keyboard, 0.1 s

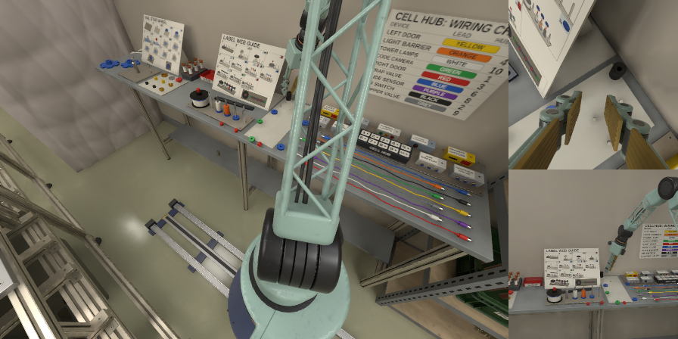R 180 496 938, -10 94 32, 97 1 25, 38. Base. Camera 612, 0 77 63, 100 0 0

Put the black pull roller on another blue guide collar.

> d5 f3 w19 i1 e2
